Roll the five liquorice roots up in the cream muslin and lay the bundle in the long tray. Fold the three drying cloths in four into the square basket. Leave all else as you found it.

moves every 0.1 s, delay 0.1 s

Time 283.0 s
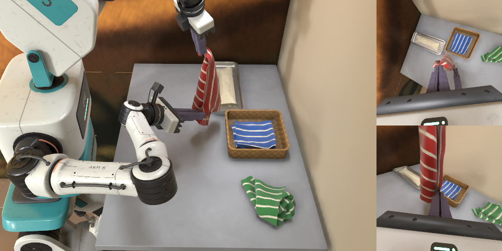C544 R512700474576544548554500416002e482654371 L510648486516593534550522416002e440606505

R495499494496498501500 L495500502500506502500
R494497492495497501500 L494500502499508502500
R494497491495497502500 L494500502499509502500
R494497490494496502500 L494500503499510503500
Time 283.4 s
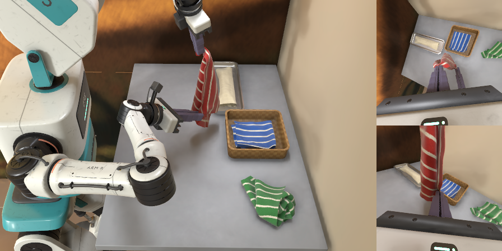C544 R510699471574547548556497417002e481652369 L509649487517593532543522413002e439605508

R494497490494496502500 L494501503499510503500
R494496489494496502500 L493501503499511503500e492496511
R493495490493496502500 L493500503500512503500
R492494489493496503500e490484489 L492499503500512503500
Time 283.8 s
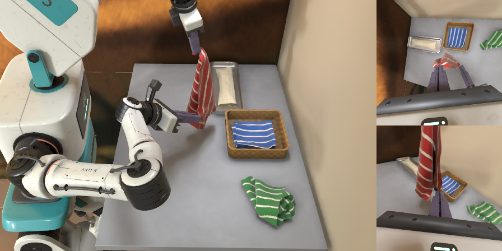C544 R508698467570553548561491421002e478648363 L506649488518594528528523407002e436603514

R491494489493495503500e489484488 L492500504499512503500
R491494488493495503500 L492501504499513503500
R491493489492495502500 L492501503499513502500
R492492489492495502500 L492500503499514502500
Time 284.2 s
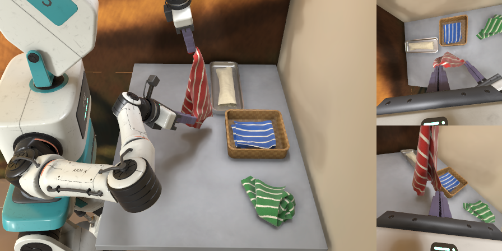C544 R503695461563562546568485428002e473640357 L502649490519595524506523403002e433602522

R492491488492495503500 L491500504499514503500
R492490488492495503500 L491501504500514503500
R491490489492495503500 L491501504500515502500
R491489489491495503500 L491501504499515502500
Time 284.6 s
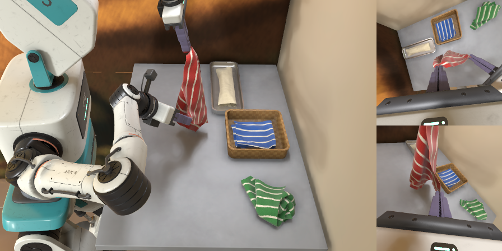C544 R500691457558569544573480435002e469637353 L499649491520596519487522403002e431603527

R490488489491495503500 L491501505499515502500
R490488490491495503500 L491501504500515502500
R491487490492495503500 L491501504500515502500
R491487491492495503500 L490502504500515501500
